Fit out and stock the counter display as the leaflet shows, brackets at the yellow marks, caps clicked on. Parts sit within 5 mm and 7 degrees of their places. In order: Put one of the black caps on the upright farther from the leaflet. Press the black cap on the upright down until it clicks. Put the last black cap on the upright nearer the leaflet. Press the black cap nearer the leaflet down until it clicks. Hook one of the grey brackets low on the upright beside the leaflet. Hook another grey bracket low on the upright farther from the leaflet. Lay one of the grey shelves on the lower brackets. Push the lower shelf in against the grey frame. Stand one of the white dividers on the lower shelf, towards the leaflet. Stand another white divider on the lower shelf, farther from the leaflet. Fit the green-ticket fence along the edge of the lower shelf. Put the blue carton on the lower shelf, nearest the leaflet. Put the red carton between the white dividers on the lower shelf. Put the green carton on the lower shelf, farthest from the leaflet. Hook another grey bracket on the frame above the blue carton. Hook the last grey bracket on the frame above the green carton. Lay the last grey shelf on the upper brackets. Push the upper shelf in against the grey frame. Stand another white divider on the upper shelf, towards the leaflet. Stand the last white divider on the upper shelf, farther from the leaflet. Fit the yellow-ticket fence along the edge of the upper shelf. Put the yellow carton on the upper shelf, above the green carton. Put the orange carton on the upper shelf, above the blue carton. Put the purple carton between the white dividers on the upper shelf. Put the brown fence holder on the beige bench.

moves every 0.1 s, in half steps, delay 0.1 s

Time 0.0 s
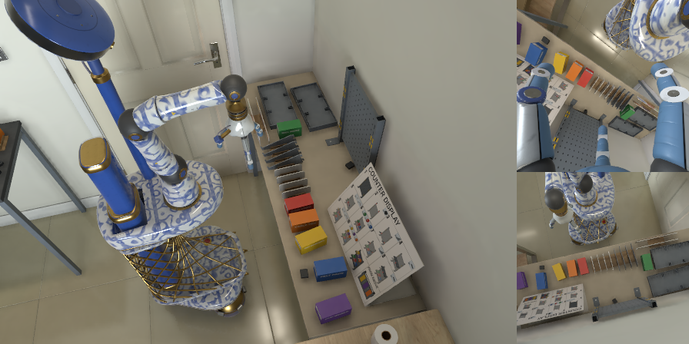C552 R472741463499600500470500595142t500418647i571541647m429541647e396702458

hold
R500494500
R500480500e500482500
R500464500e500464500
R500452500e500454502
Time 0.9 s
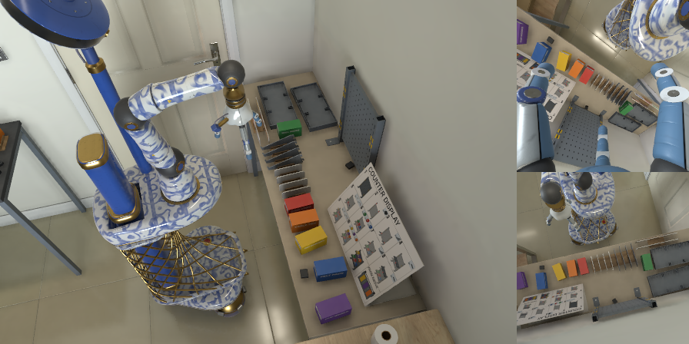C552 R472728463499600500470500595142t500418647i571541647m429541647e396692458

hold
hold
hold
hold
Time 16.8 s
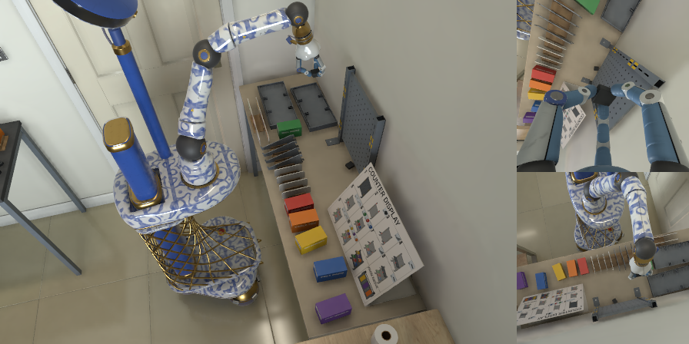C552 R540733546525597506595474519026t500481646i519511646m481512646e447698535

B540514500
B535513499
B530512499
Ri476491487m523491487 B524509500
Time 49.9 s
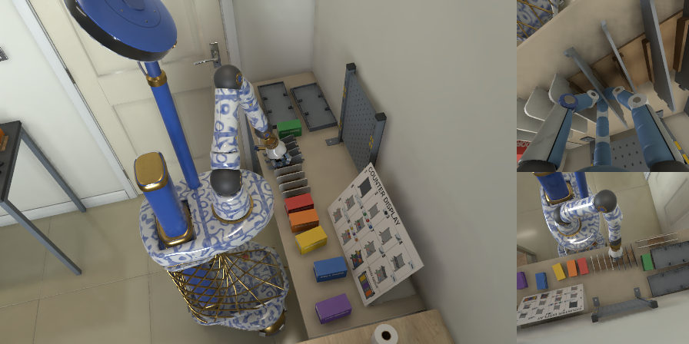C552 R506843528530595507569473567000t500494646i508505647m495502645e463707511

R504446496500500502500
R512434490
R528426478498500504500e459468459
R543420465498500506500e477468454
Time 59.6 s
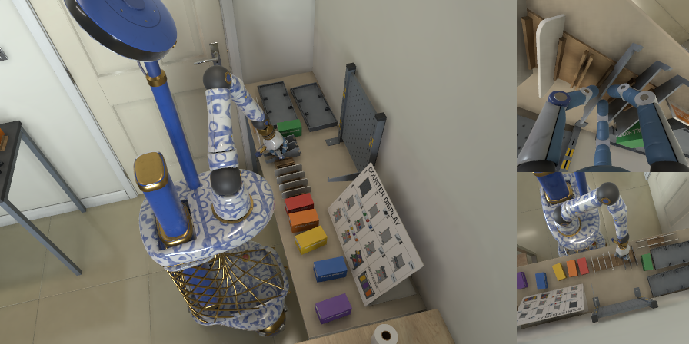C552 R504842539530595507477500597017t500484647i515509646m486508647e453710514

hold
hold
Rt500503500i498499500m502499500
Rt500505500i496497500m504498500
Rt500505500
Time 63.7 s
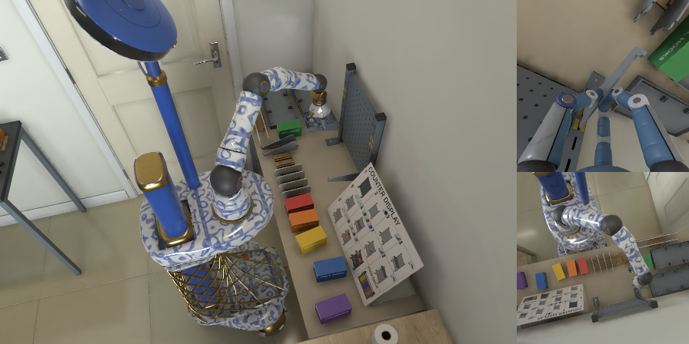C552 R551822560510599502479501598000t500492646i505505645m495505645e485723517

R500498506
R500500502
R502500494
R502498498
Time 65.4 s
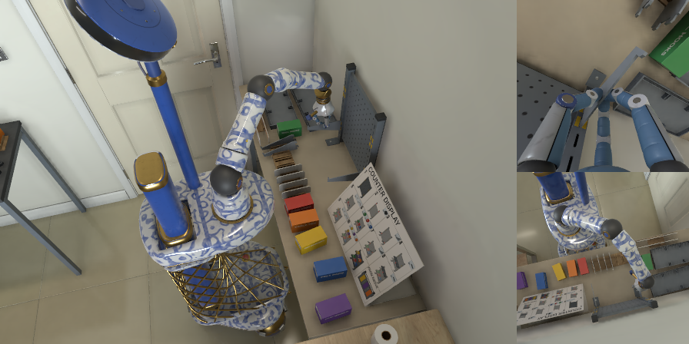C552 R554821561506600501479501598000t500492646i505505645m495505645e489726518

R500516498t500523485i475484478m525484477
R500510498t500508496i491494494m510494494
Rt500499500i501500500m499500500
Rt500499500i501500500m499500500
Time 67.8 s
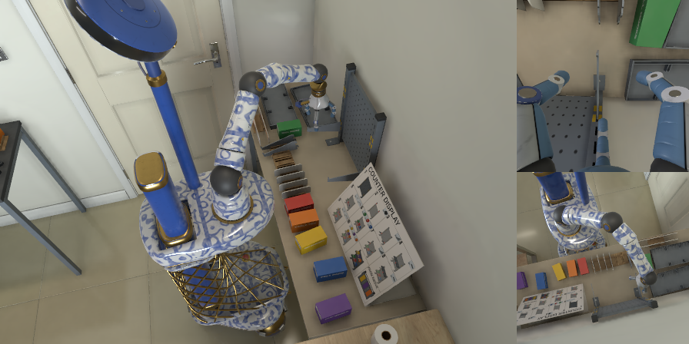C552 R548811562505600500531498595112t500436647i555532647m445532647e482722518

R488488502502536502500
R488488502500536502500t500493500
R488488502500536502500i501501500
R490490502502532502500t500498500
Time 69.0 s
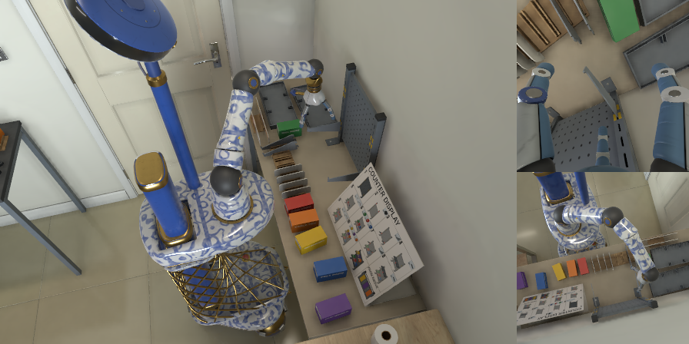C552 R543807564503600500573497568142t500418647i571541646m429541646e477720519

B501510500
B502520500
B503530500
B503538500
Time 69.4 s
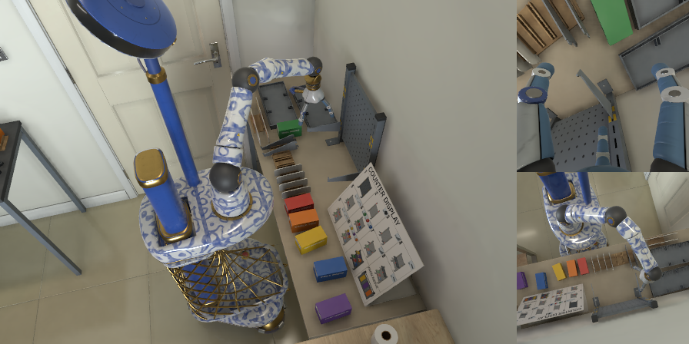C552 R542807569503600500573497568142t500418647i571541646m429541646e476720523

B504543500
B504545500
B504543500
B503539500
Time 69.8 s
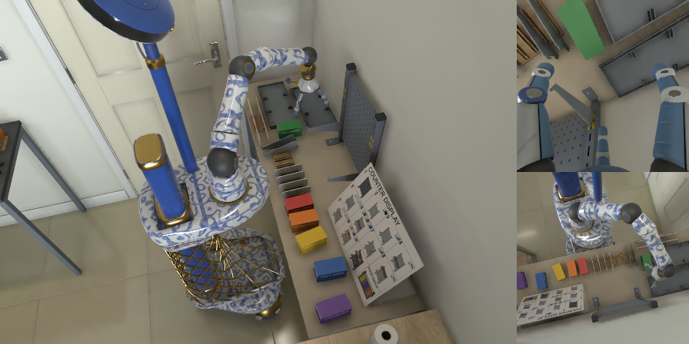C552 R538807586503600500573497568142t500418647i571541646m429541646e472720539

B502531501
B502522500
B501511500
hold
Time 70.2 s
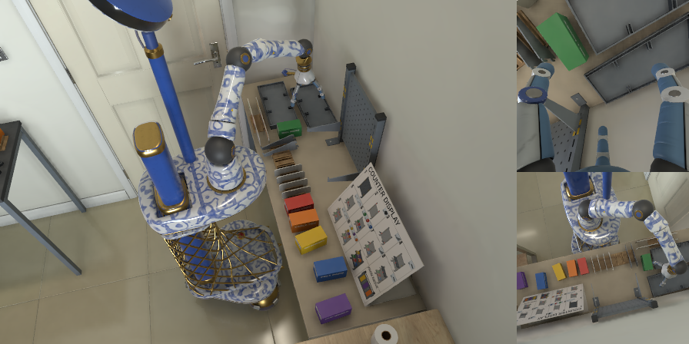C552 R535807598503600500573497568142t500418647i571541646m429541646e469720553

hold
hold
hold
R502506502500506500500
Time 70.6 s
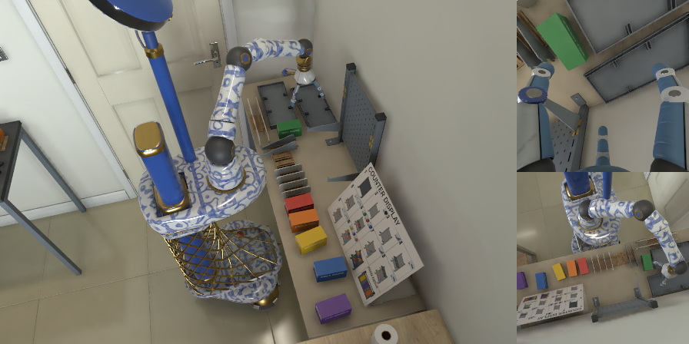C552 R535807598503600500573497568142t500418647i571541646m429541646e469720553

R504512502500514500500
R508520504500524500500
R510526506500530502500
R512530508502532502500
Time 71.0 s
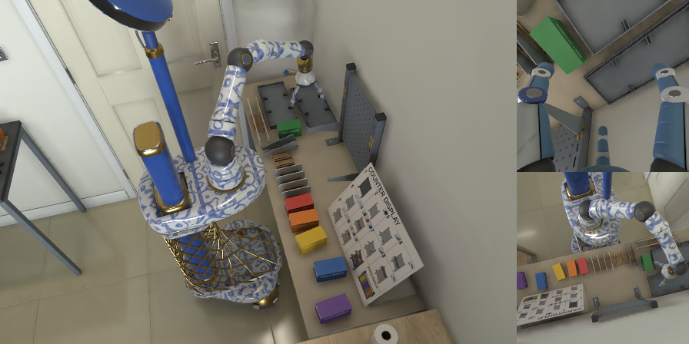C552 R536810599503600500581498559142t500418647i571541646m429541646e470722555

R512530508502534502500
R512530508502536500500
R512530506500536500500
R512530506500536502500
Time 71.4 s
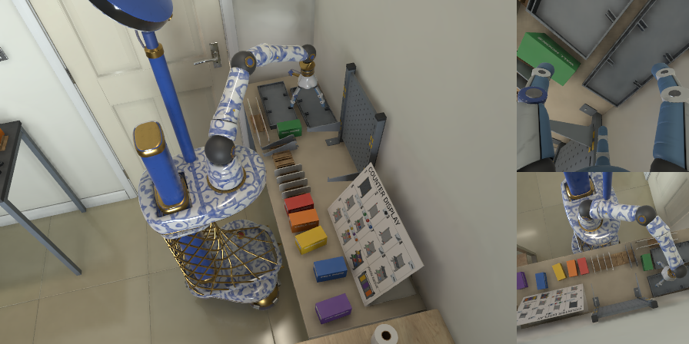C552 R539816601502600500593498537142t500418647i571541646m429541646e473728558

R512530508502536502500
R510530508502536500500
R510530508502536500500
R512530508502534502500
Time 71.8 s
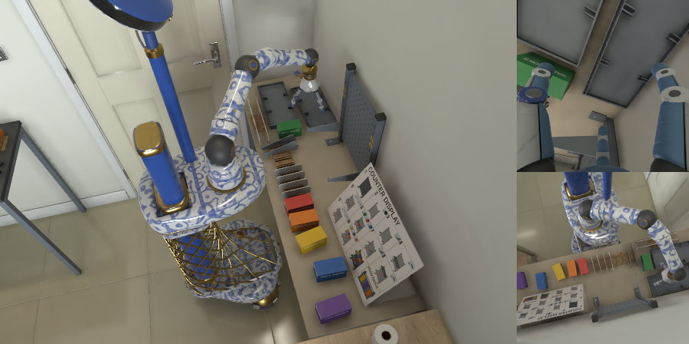C552 R541823602501600499599499511142t500418647i571541646m429541646e475734560

R512530508500534502500e510536510
R512530508500536500500e508536510
R510532508502534500500e510534510
R510540504502528500500
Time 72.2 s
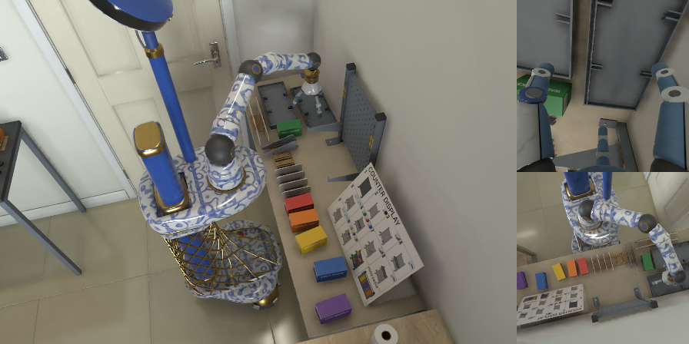C552 R544829604500600499599500485142t500418647i571541646m429541646e478742562

R508550504502522500500
R504546504500512500500
R502534500
R500518498
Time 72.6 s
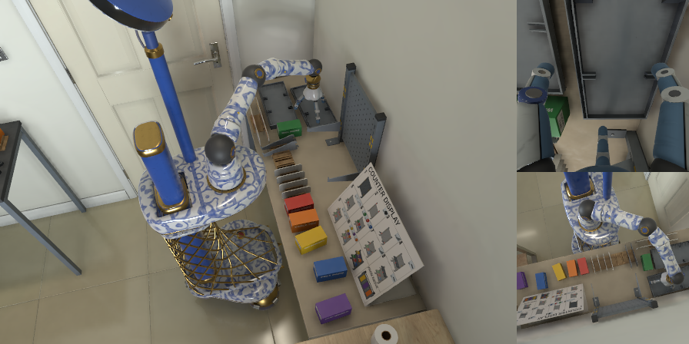C552 R545838605500600499596500472142t500418647i571541646m429541646e480749563

hold
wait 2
Rt500499499i501501500m499501500
R500500500t500491495i508504496m492504496
Rt500482488i516509490m484509490
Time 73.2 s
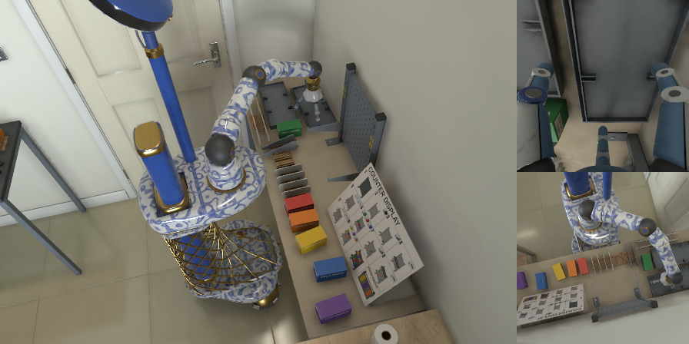C552 R545840605500600500596500473142t500418647i571541646m429541646e480750563

Rt500477484i521512485m479512485
Rt500482485i517510486m482510486
hold
Rm496503495
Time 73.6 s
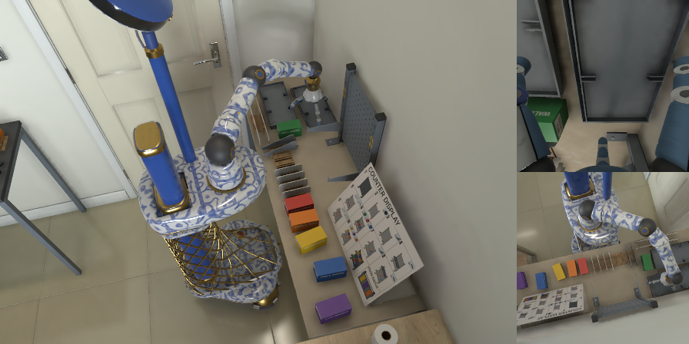C552 R545840605500600500596500473142t500395631i591553633m409553633e480750563

hold
hold
R512508504t500505504i496497503m505497503
R526516506m505497503
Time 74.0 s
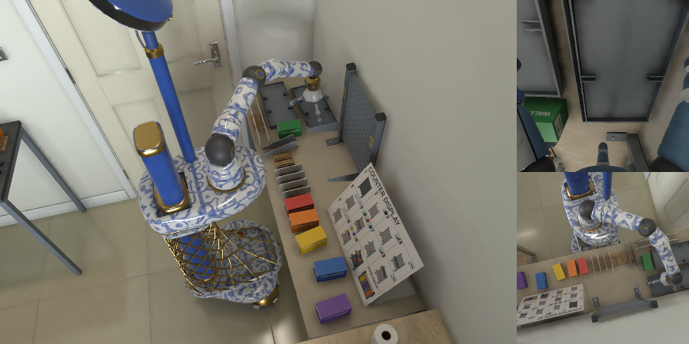C552 R545840605500600500596500473142t500391627i595555629m406555629e480750563

R530522505t500505504i496497503m505497503
R526518506502500500500t500505505i495498503m504497503
R514518504t500504504i495498503
R506520502t500501500i499501500
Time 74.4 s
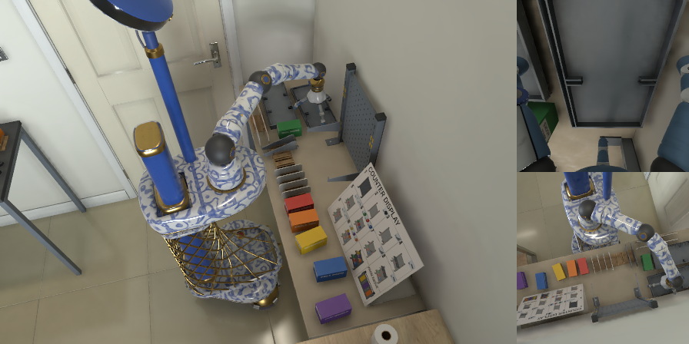C552 R550844606500600500596500473142t500397632i589551633m412551634e487756562

R502522500t500505503i493497504m509495505
R502522500t500502501i499500500m501500500
R500520500m499501499
R498516500m496502498
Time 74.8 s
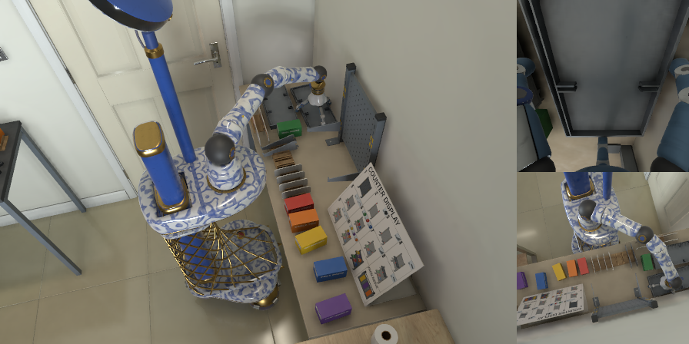C552 R551848606500600500596500473142t500402635i584549636m418547637e488760561

R498510500
Ri501500500
hold
hold
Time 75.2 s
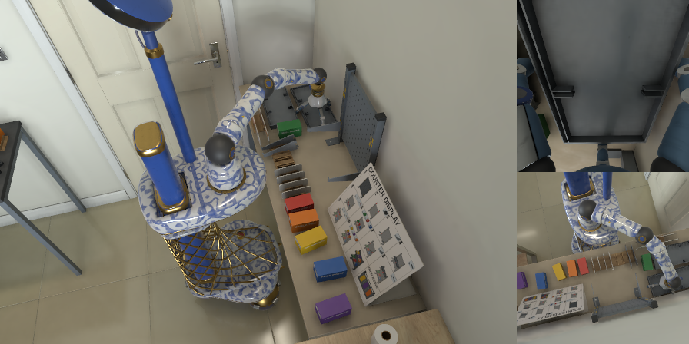C552 R551850606500600500596500473142t500401635i586550635m414549635e488761562

Rt500503503i501500499m505497504
hold
Rt500504503m502499501
Rt500505504m500501500
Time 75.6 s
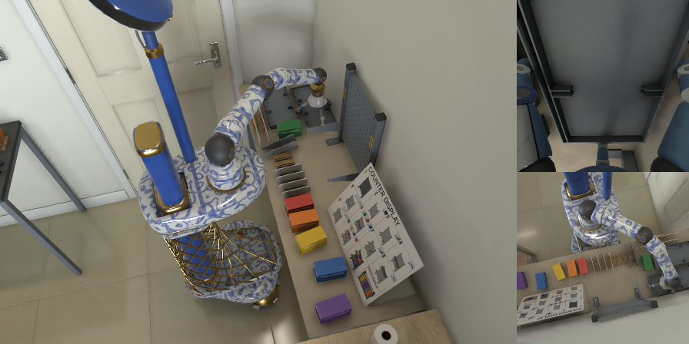C552 R551850606500600500596500473142t500404638i586549635m416548637e488761562

Rt500505503m499501499
Rt500504503
Rt500504501i494497504m507496504
Rt500516506i478488511m524486511
Rt500529509i461478514m540477513
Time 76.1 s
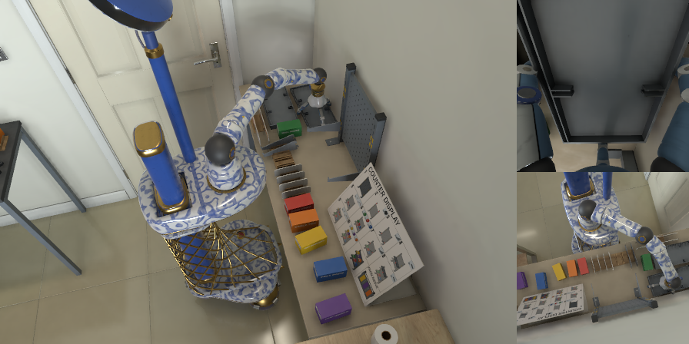C552 R551850606500600500596500473142t500409641i586549635m416548637e488761561

Rt500533508i457474512m543475510
Rt500533508m538478509
Ri463471510m534481507
Rt500532507i464469510
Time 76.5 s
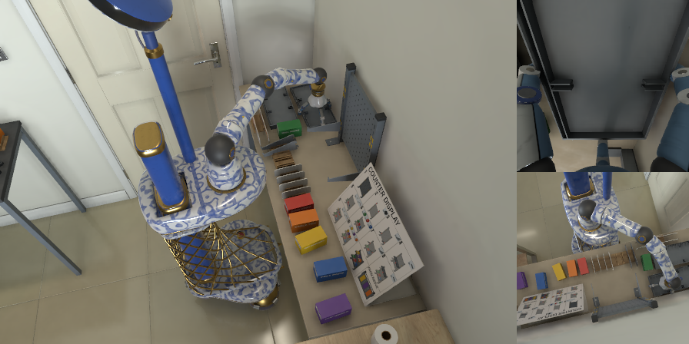C552 R551850606500600500596500473142t500413643i578550638m427542643e488761561

Ri464468510
Ri466468510m532483506
Ri466467510
hold
Rt501532507i465466510m530484506
hold
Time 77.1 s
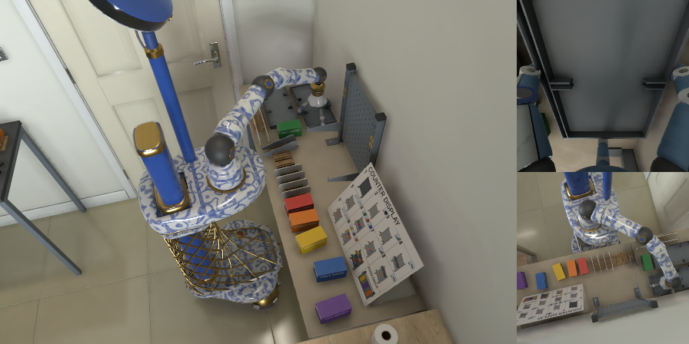C552 R551850606500600500596500473142t500413642i579548638m429541643e488761561

Rt501533507i465465510m528485506
hold
Rt501533508i465465510m527486506
Rt501534508i465464510m526486506
hold
Rt501534508i465464510m524487506
R500502500t501535508i465463510m523487506
R500500500t501535508m522488506
R500496500t502535508
R500492500t502535508i464462510m521488506
R500488500t502535508m520489505
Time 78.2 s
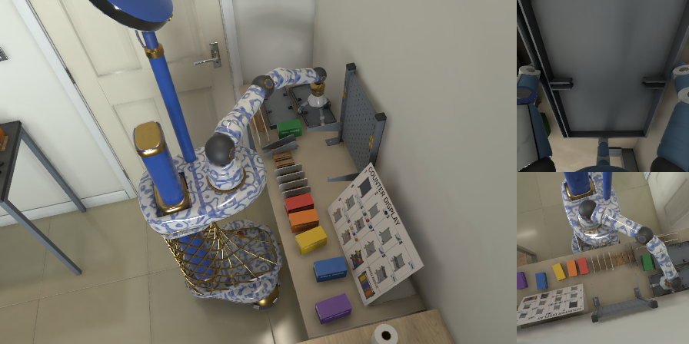C552 R551850606500600499596500473142t500412642i580547638m430542643e488761562

R502476500t502536508m519489505
R502462500t502536508i464461510m518490505
R500448500t502536508m517490505
R498434496t502536508m516490505
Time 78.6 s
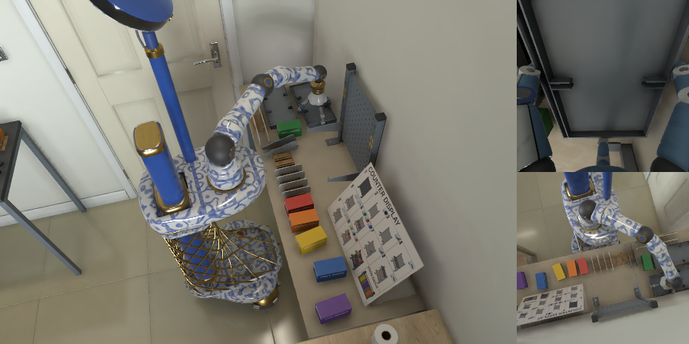C552 R551846606500600499596499473142t500413642i581547638m430542643e488758561

R494420484502500502500t502536508i464460510m515491505
R487410468t502537508i464460509e470428499
R479402456502502504500t502537508i464459509m514491504e462416493
R475400446500502506500t502537508m513492504
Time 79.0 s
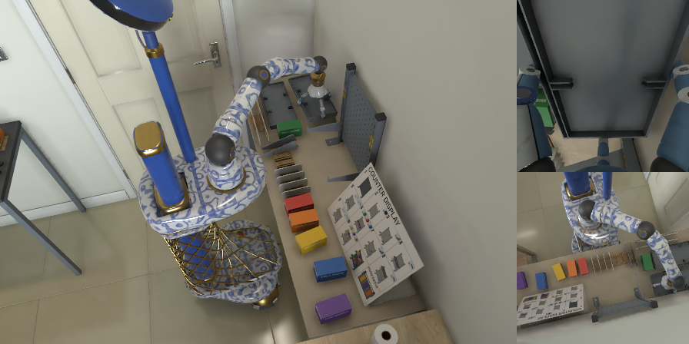C552 R550831603500600499596500473142t500413642i581547638m430542643e483747561

R475402438t503537508m512492504
R477408432500502506500t503537508
R481416422500502506500t503537508i463459509m511492504
R488430410498502506500t503538508m510492504
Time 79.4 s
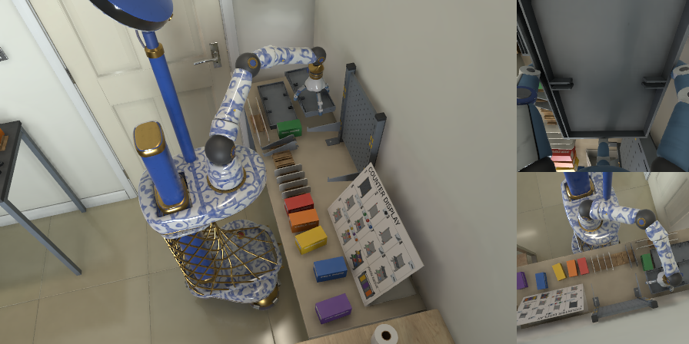C552 R544812591497600499596503472142t500413642i581547638m430542643e475728556

R496448400498502506500t503538508e485444464
R502466394500502506500t503538508m509493503e495454464
R510484388500502506500t503538508e505462464
R516498384t503538508m508493503
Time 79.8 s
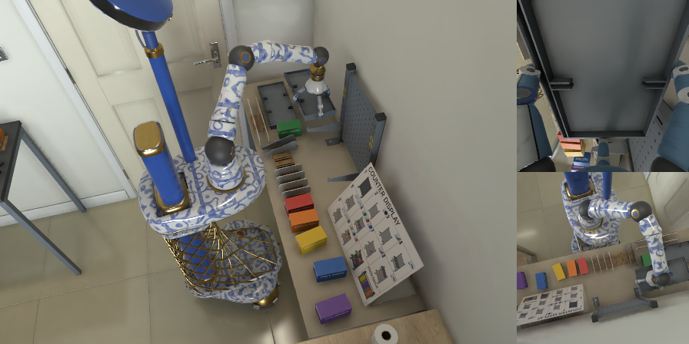C552 R543801571493600498595506471142t500413642i581547638m429542643e472716549

R518506384498502504500t503539508
R518508386498502506500t504539508i463460509
R518510388t504539508
R520510388500502504500t504539508e533492471
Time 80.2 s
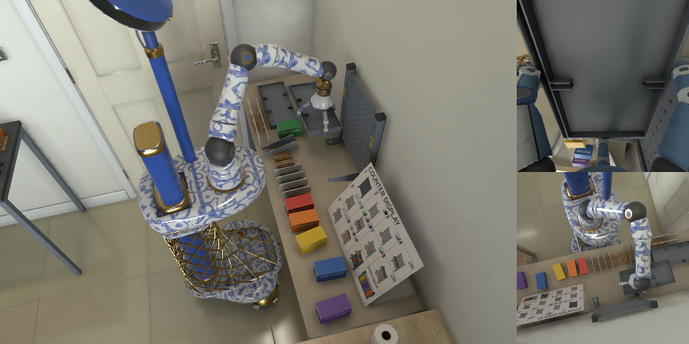C552 R546802547490599497595509470142t500413642i581547638m429542643e476710542

R518508386500502504500t504539508e538496473
R518508386500502504500t504539508e541498469
R518508386500502504500t504539508e543500465
R518510388500500504500t504539508i462459510e547504463
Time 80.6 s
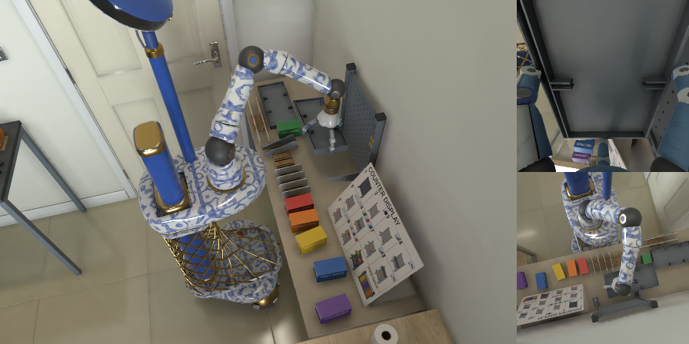C552 R549805524487599497594511469142t500413642i580548638m428542643e483709536

R528514409500500504500t504539508e553514469
R547522445t504539508e560530481
R554526477t504539508e556540491
R544522497t504538508
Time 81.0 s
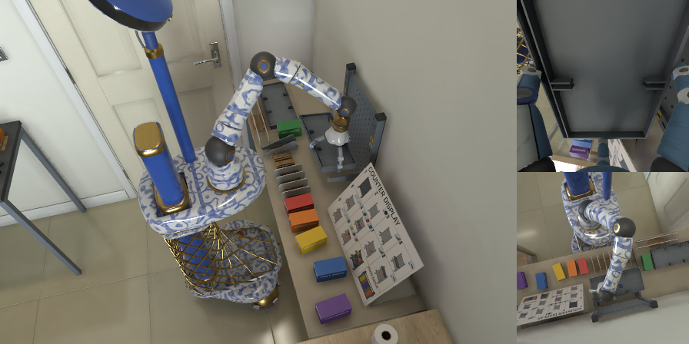C552 R556808505485599496594513469142t500413643i580548638m428542642e494713530

R526512504t504538507i463458509
Rt504538507
Rt504538507
R500496502504500500500t504538508
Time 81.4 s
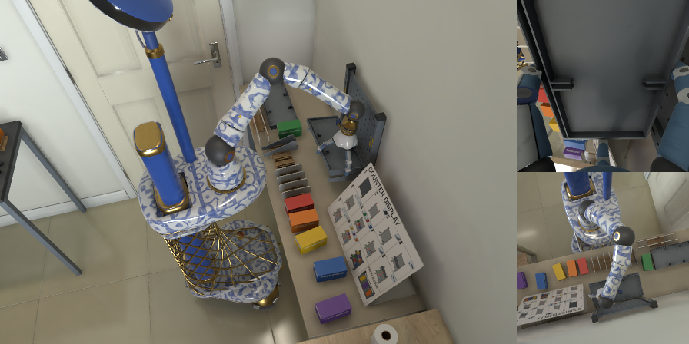C552 R562812505485599496594513469142t500413643i580548638m428542642e500718530

Rt504538508
Rt504538508
R498502500504502500500t504539507
R496514500506502500500t504538507
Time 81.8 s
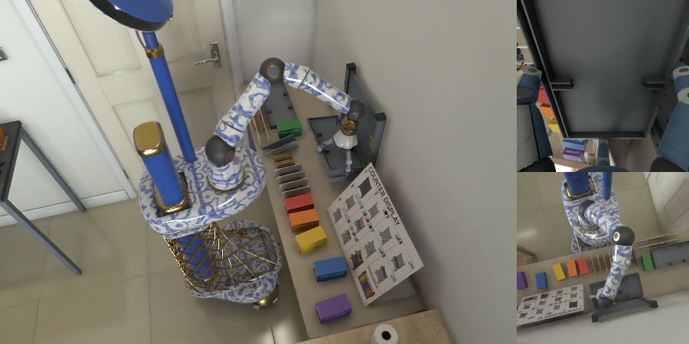C552 R562812505485599496594513469142t500413643i580548638m428542642e500718530

R496522500t504538507
R496524500t504538508
R498518500504500500500t504538508
R498512500504500496500t504538507
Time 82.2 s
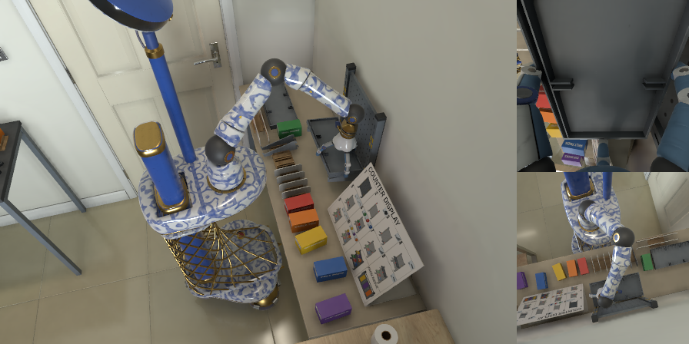C552 R562816506485599498594514468142t500413643i580548638m428542642e501719530

R498506500504500494500t504538507
R498502500504500494500t504538507
R498500498504500494500t504538507
R498500500504500494500t504538507
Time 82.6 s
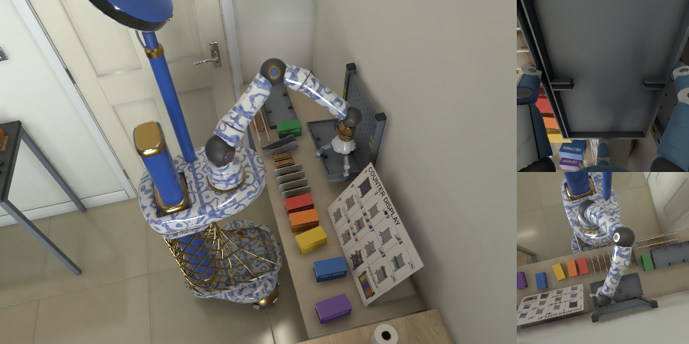C552 R561819506488599499594511468142t500413643i580548638m428542642e501718530

R498500500504500496500t504538507
Rt504538507
Rt504538507
Rt504538507
